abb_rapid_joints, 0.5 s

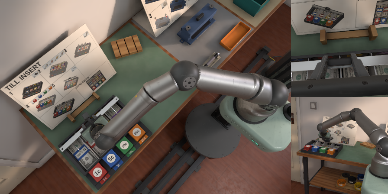R joints 51 64 40 70 -89 64 -74, 603 -477 69, 0 -66 -75, -100 0 0, 49. Torso joints 521. Base. Camera 590 -143 1038, -24 -23 -94, -70 71 1
MoveAbsJ [51.5,64.4,40.4,69.5,-89.3,63.6,-74.4], vmax, fine, tool0;
g_MoveTo 49.5;
Set_torso [520.7];
Set_base [0.0,0.0,0.0];

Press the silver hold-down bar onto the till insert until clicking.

MoveAbsJ [51.4,64.2,40.7,69.2,-89.0,64.0,-74.9], vmax, fine, tool0;
g_MoveTo 62.3;
Set_base [0.1,0.0,0.0];
